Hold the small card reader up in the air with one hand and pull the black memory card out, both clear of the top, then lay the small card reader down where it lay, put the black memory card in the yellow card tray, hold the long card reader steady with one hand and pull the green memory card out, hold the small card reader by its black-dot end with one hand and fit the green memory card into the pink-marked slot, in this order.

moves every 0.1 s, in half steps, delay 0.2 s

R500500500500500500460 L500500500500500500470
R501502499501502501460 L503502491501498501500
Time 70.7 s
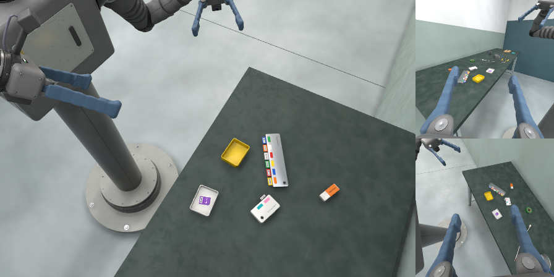C562 R447627343564573524563469428124e388631264 L506668432504507400401511497124e435711498

R507504496503504500460 L505506480506496503500
R514512488507510501500 L514516450513492507500
R523518481514516502500 L524526419522488509500
R532524475519522504460 L532534390529484513500e543504483
R537526472520526502460 L536538377530480515500e559502478
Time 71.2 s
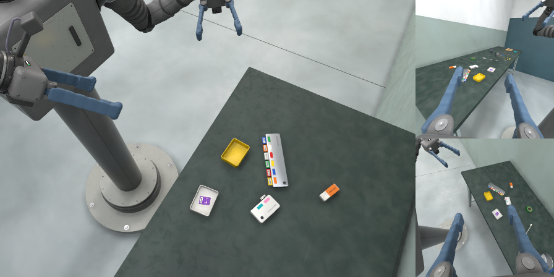C562 R448628342564573524560472426098e388632264 L508670427507511401401509494095e435711497

R537528472520528502460 L537540373533478514500e571500476
R539528470521528504460 L535540372534478516500e588492476
R539528470521528504500 L537540370534478516500e605484470
R539528470521526504460 L537540370534478516500e619478461
R539528470520526502468 L538542371534478516500e628470448
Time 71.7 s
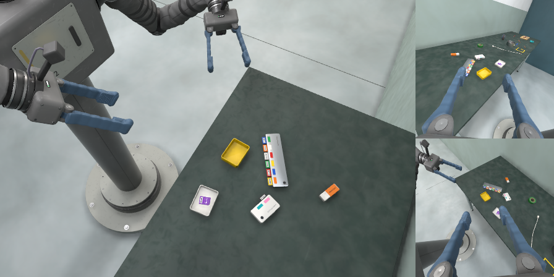C562 R456633336566571523546485412060e386640263 L515678401516535408402500483094e448711493

R539530470521528504500 L537542373534478516500e632464432
R539530470523528502500 L537540373534478516500e639448428
R539528470523528502500 L535540372533478514500e646426426
R539528470520528502500 L535540372534478513500e647408419
R539528470520526502500 L537542373534478516500e637398404
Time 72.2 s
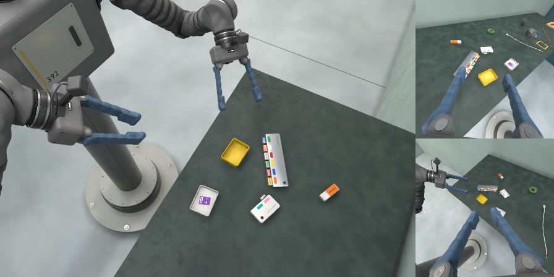C562 R464639330569570520528501404018e385649264 L523687374523559422405495468094e475705481

R537528472520526502500 L538542374534478516500e622394384
R537528469521528504500 L538542374534478516500e605392371
R537530469521528504500 L538542374534480516500e586390359
R539530470521528504500 L537542376534480516500e566388348
R539530470523528502500 L537544376534480516500e546390340
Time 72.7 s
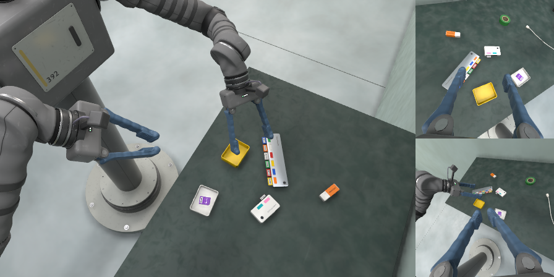C562 R472645324571569517508516402014e385656266 L530696346525578443412494453094e503685460

R537526472520526502500 L536550377533480514500e523392332
R533524473520524502500 L533556383532480513500e502398332
R530522476517522502500 L530558391530482512500e480406334
R523518481513518501500e497510503 L526548417523484508500e472428364
R517512488508512500500e493498496 L518534446e474454410
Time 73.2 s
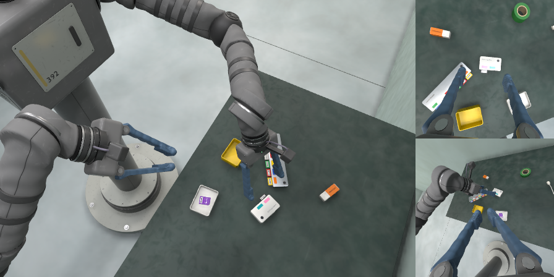C562 R480651318572568514489531406014e386663268 L537707321521592468420497440094e512663427

R510506493506508500500e491494495 L509520473504494501500e486476457
Le495486485
R501502499
L500502500500500500500
hold
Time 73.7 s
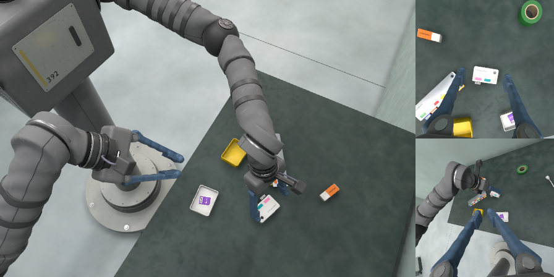C562 R483653315573568513482536409014e386663268 L540713312520595477424500435094e508653408

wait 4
L500506497
L500514494
L498528493
L498538493
L498542496
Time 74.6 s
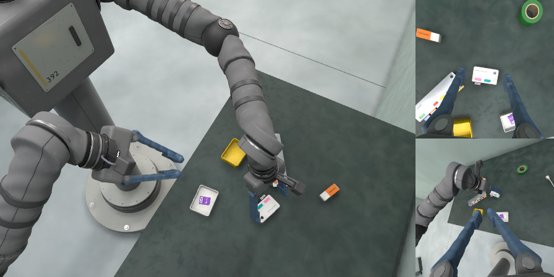C562 R483653316573568513482536409014e385664268 L540714311520595477424500435094e507653408

L498542496
L500532497
L499522499500500500469
L500512500
L500508500
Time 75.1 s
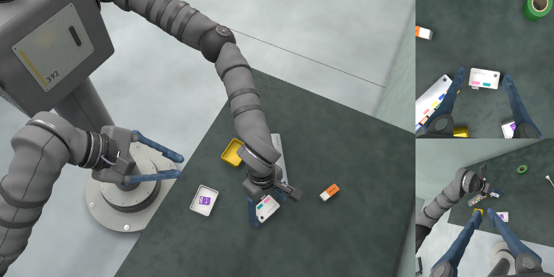C562 R483653316573568513482536409014e385664268 L540722310520595477424500435094e505656406

hold
L500502500
hold
hold
hold
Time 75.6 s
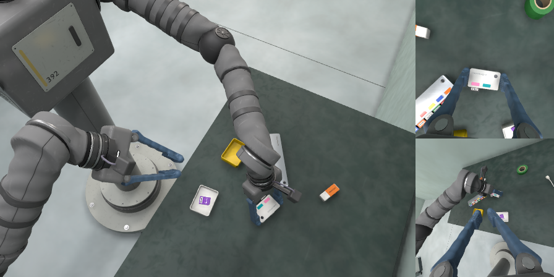C562 R483653316573568513482536409014e385664268 L540723310520595477424500435075e505657406

hold
L500494500
L500484500499498501500
L499462499497494506500
L496446499496486513500
L493440496495478523500
L491446495494472530500
L490460493491468533500
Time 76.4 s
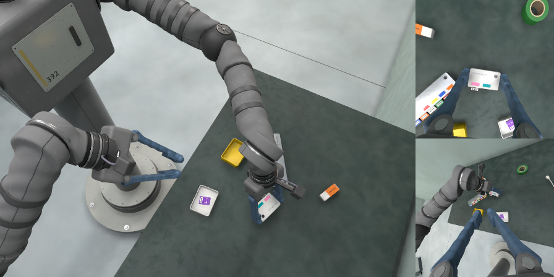C562 R483653316573568513482536409014e385664268 L539717310517596476427496431075e506655406

L490472493491466533500
L490480493491466533500
L490484493491466533500
R504504498500502500500 L490484493491466533500
R511514497503506500500 L490484493490466534500
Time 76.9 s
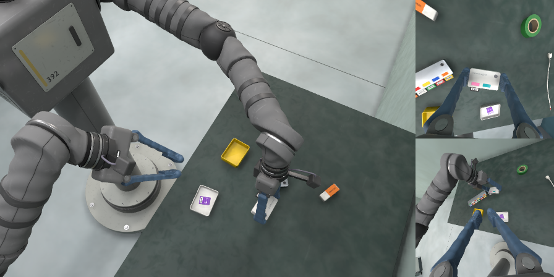C562 R483653316573568513482536409014e385664268 L537710309500596472449476418075e506651404

R534538493508516500500e506516508 L490484493490466534500
R559562490516526501500e509514508 L490484493490466534500
R579584486520534502500e512508508 L491484495493466534500
R589594484523538502500e520512513 L490484493493466534500
R590600483523542502500e529512516 L490484493491466533500
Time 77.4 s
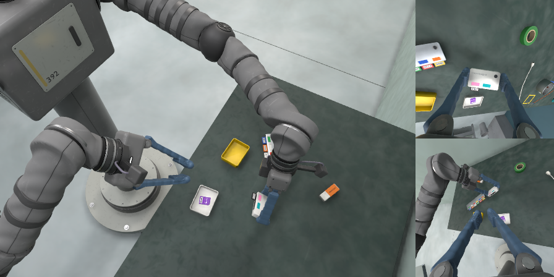C562 R489660314573567509473541413014e386665269 L535706307485592464478461410075e505652404

R591604484524542501500e536508517 L491484492490466534500
R594604484523540502500e540504519 L493484493490466534500
R593600486521536501500e545504523 L493484493490466534500
R577582488514528500500e542502520 L493484493491468533500
R559560492508518500500e532506519 L493484493491470530500
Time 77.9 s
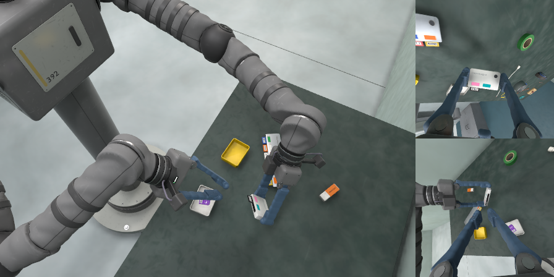C562 R509681311573569499449554433014e392667272 L533703306473584453512454412075e506655406

R538538495e522508515 L494486495494476524500
R525524496e512508511 L496490496495482517500
R514512500
hold
R503502500 L500500500500498503500
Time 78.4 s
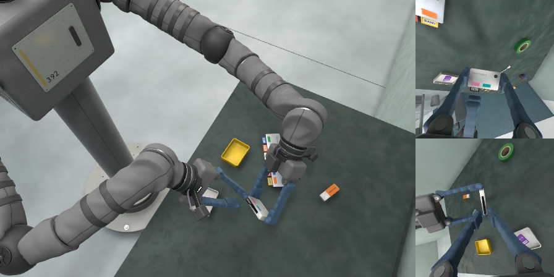C562 R519692309572569496442557441014e399668276 L532700305468576443536455418075e506660410

L500500500
hold
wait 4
R503504500
R507506501
R514514500
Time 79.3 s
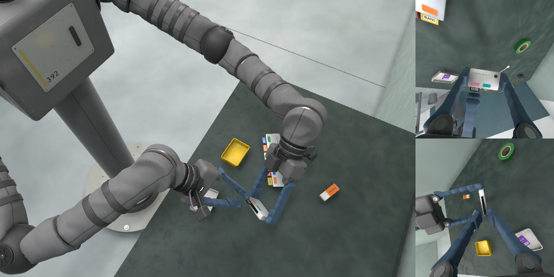C562 R520692309572569495442557441014e400668277 L532700305467575443538455419075e506661410

R520518499e511496505
R521520498e511490502
R517516499e511486500
R511512500
R507506498500500500486
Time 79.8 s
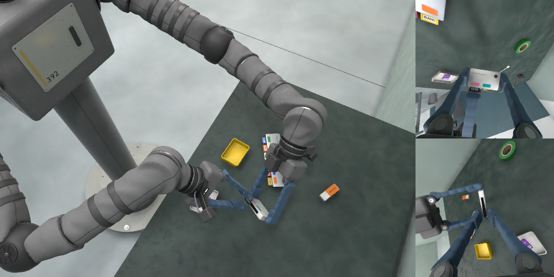C562 R523695309572569495442557441014e402668277 L532700304467575443538455419075e506661410

hold
R503502500
hold
hold
hold
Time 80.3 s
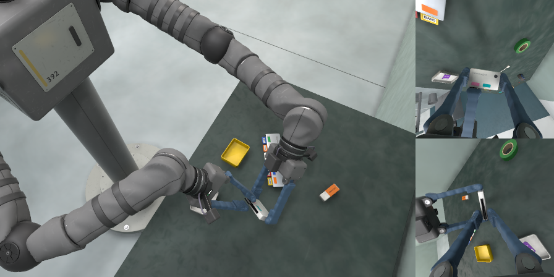C562 R524697309572569495442557441014e402667278 L532700305467575443538455419075e506661410

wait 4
R499498499
R496496499
R492492500
R486486500
R482482502
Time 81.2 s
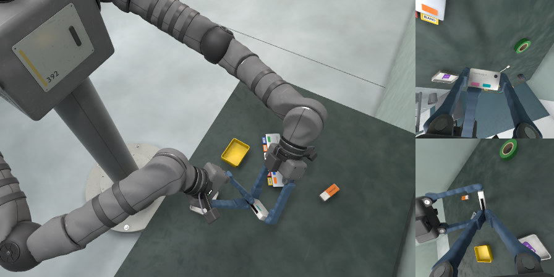C562 R524697309572569495442557441001e402667278 L532700304467575443538455419075e506661410

R479478502
R476478502
R477478501
R480482501
R487486502
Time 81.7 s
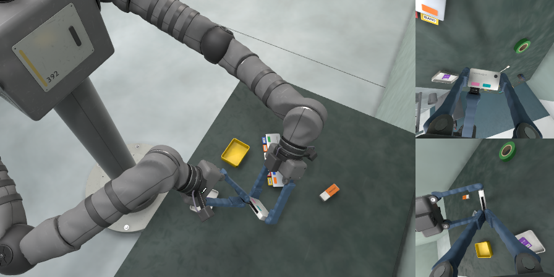C562 R521693309572569495442557441001e400666276 L532700305467575443538455419075e506661410

hold
hold
hold
R496502504501498501500 L500502500501502496500
R492506514504496504500 L501506501503506491500
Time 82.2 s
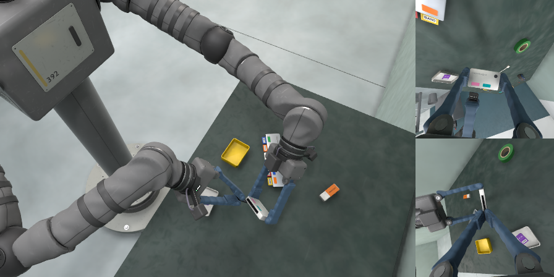C562 R518691309572569495442557441001e399664274 L532700305467575443538455419075e506661410

R483514530512490508500 L503512506506514481500
R475520548516486512500 L506516508510522474500
R468526558519482515500 L507520510513528468500
R467528562520480516500 L507522510513530466500
R465528563522478518500 L509524511513532466500
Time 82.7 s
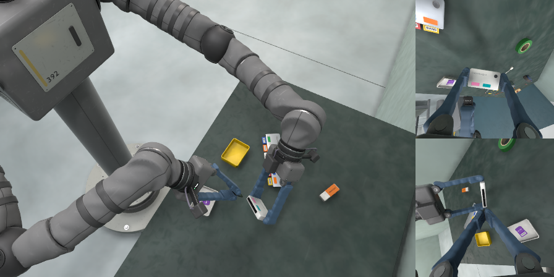C562 R515693315569572504443558442001e398665274 L533702305471581449525455415075e506659409

R465528563522478518500 L509522511514530464500
R464528562522478518500 L509522511514530464500
R464528565523478516500 L509522511514530464500
R464526565523480516500 L509524511514532464500
R465526561522480518500 L510522510514532464500
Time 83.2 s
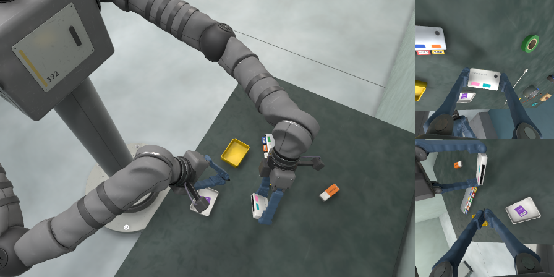C562 R508699328557578525444559442001e398668275 L534707308483591462494461408075e506654406

R471522552519482515500 L510520510514532464500
R476518543516484512500 L509520508513530466500
R483512530 L509522508513530466500e499506501
R489508517506494505500 L510524510513530466500
L509528511514530464500
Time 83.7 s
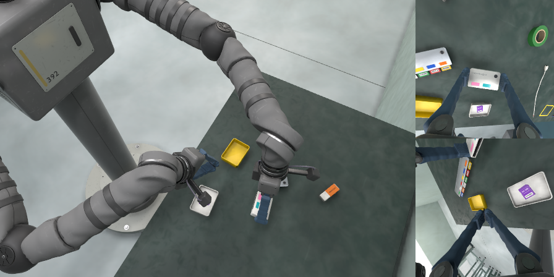C562 R501704339545579542445562443001e398671277 L536712310501597474465476410075e506652404

L510532510514530464500
L507538507512526470500e503498506
L506542505509522476500e503500506
L504538504505514486500
L503528503503508491500
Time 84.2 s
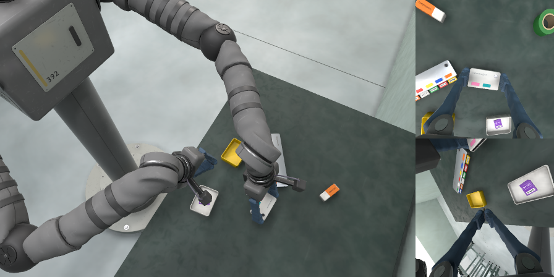C562 R500705341543579545445562443001e399672278 L538718311520596481443496418075e506654405

L501516501
L500508500501500499513
L500504500500500500500
hold
hold
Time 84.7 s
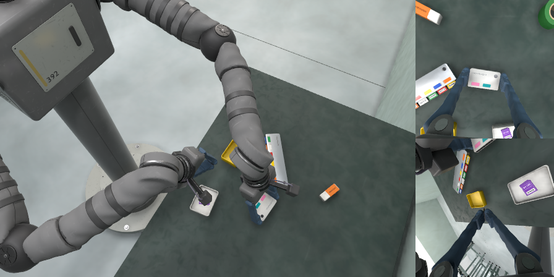C562 R500705341543579545445562443001e399672278 L539723312524595482439500421075e506655405

hold
hold
L500486500
L500468500
L500444500
L499432501
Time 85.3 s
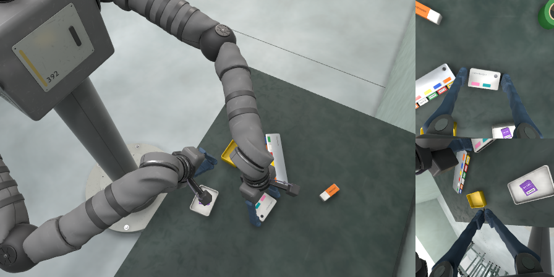C562 R500705341543579545445562443001e399672278 L539722312524595481439500421088e506655405

L502434510497506497500
L505448524493512496500
L513472545487524493500
L516490559483532492488
L518502572480538492500
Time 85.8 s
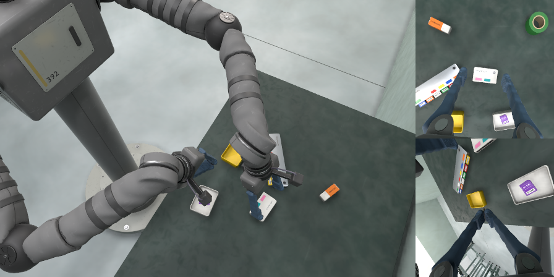C562 R500705341543579545445562443001e399672278 L539710314525594478436499424088e509648409

R503500503500502500500 L517504576478542491500
R519504515500506500500 L518506577477542489500
R538508533500514500500 L518506577477542489500
R567514554500524500500 L518506577477542489500
R586520569499532499500 L517506579477542489500
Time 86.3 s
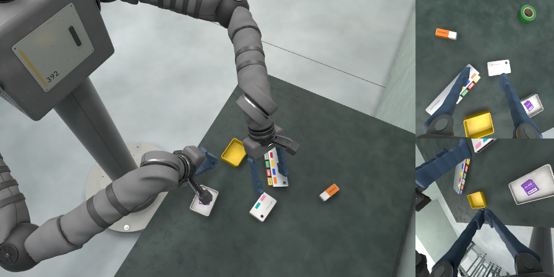C562 R502705342543579544444562445001e399672278 L543710329523588458417495445076e516654436

R591524572499534499500 L517506579477542489500
R583528567499530499500 L518508577477542489500
R557536545499522499500 L517506576477542489500
R531544526 L517506573477540489500
R512546508 L515504563480534489500
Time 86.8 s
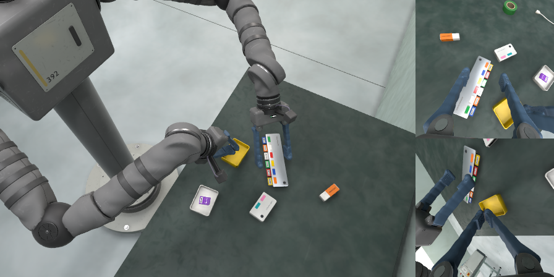C562 R518710355551579534434561457001e413675290 L546711345513578439404496474076e515659463

R503544503 L513502551483526492500
R501536501 L507502534489518495500
R500526500 L503502520
L502502510497506500500
R499506499501500499510
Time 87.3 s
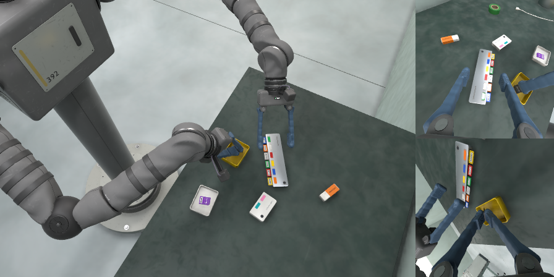C562 R521718357553579532433562459001e415680295 L549712357504569428400500495076e510661478

R500502500500500500507
hold
R500500500500500500500
R500500500
hold
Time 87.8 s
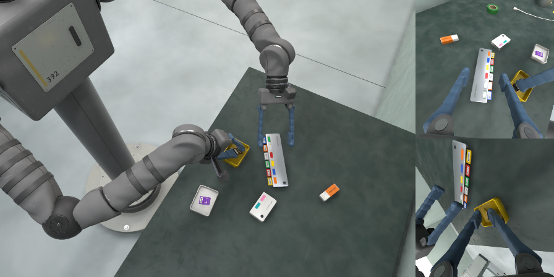C562 R521720357553579532433562459016e415681296 L549712357502569427400500496076e510661479

hold
hold
R499498499
R494494497
R491488495
R487480493
